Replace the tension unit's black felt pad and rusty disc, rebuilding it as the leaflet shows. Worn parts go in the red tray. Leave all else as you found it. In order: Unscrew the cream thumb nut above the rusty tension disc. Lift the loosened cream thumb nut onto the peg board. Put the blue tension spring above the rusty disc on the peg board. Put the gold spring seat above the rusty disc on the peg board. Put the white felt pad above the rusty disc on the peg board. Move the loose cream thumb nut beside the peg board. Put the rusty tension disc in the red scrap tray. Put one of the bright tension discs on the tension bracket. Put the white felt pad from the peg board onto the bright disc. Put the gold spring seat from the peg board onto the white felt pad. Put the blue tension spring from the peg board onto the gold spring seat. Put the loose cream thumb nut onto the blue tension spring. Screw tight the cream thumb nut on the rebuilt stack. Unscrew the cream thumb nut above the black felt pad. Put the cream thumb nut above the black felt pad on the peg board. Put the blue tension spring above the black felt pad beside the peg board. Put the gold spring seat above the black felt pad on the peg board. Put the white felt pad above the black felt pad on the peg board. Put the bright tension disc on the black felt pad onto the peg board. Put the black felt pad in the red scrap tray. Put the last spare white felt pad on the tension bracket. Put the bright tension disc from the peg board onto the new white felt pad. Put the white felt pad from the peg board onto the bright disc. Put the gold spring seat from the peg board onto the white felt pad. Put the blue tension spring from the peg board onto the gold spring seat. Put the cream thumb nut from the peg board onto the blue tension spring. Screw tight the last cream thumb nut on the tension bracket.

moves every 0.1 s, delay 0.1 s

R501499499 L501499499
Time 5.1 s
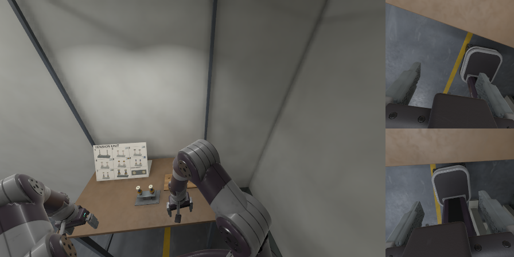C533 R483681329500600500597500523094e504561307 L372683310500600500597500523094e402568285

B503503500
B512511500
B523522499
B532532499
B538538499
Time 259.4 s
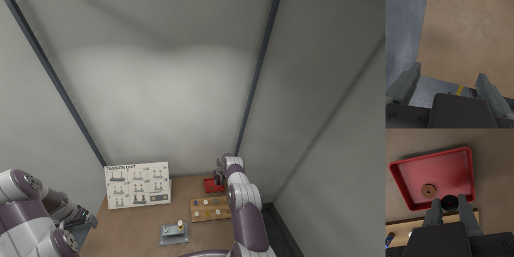C533 R547720395500600500599500511029e545614345 L372682310501600500597500523094e400565285

R501528500
R501529500501499500500
R500525499
R500517499501500500514
R500508499501500500507
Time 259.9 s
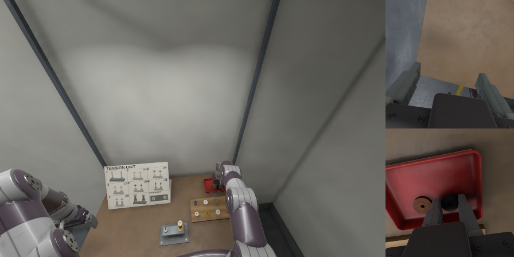C533 R547734396500600500599500511034e545628345 L372682310500600500597500523094e400565285

hold
hold
hold
hold
R501484499
R500470496
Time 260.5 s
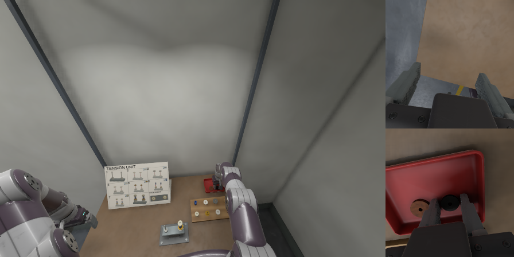C533 R547735396500600500599500511036e545631344 L372682310500600500597500523094e400565285

R498469483
R495478467499500500503
R493488455
R493497449
R493502447
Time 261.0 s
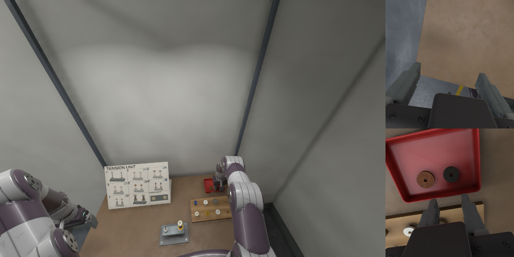C533 R546724384500600501599500511039e544610343 L372682310501600500597500523094e400565285

R492503448499500501505
R492503448
R493502451e495490496 Le500501501
R495501460
R496501472500501500500
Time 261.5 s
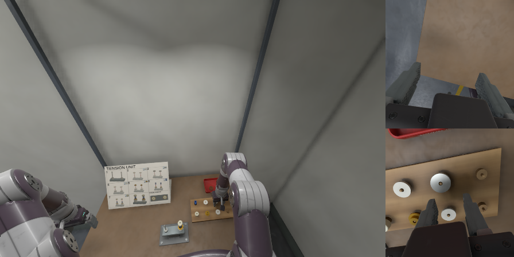C533 R542726358500600500599500511044e542601339 L372682310501600500597500523094e400565285

R498500485
hold
hold
R501500499
hold
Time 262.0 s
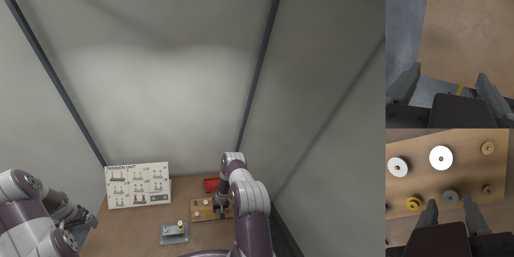C533 R541726350500600501599500511044e541600338 L372682310500600500597500523094e400565285

R501500499
R501506499
R501512499
R501512500
R500509500
R500504499500500500500
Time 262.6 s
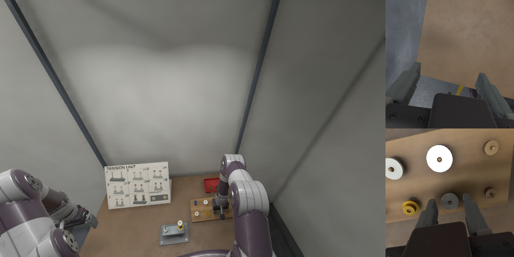C533 R541730350500600500599500511044e542604339 L372682310500600500597500523094e400565285

hold
hold
R501499499500500500479
hold
hold
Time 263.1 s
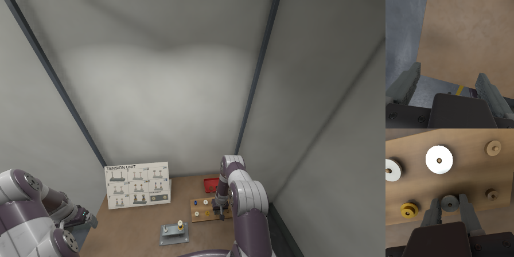C533 R541731350500600500599500511029e542605339 L372682310500600500597500523094e400565285

hold
hold
R500500500500500500493
R500500500500500500504
hold
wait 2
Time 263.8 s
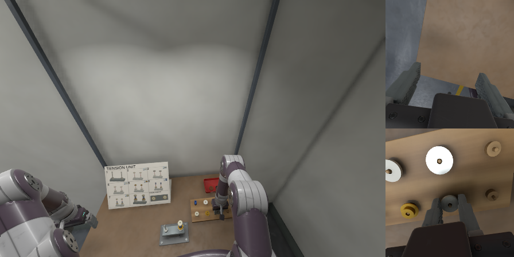C533 R541731350500600500599500511029e541605339 L372682310500600500597500523094e400565286

hold
R501489499
R499477498
R490470495
R478469491
R468470487
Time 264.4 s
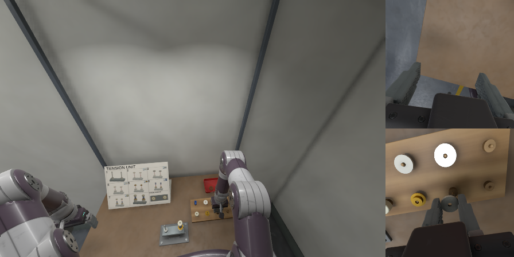C533 R538722349500600500599500510029e540598338 L372682310500600500597500523094e400565285

R461472486
R457474485
R456476484
R456477485e464480478
R455478485e465482474
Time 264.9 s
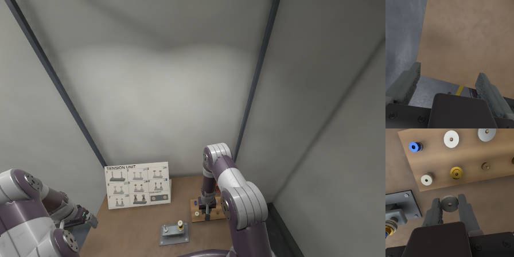C533 R517708341500600500599500510029e522583332 L372682310500600500597500523094e400565285

R454480484
R453482483
R453483483
R453484483
R452486483
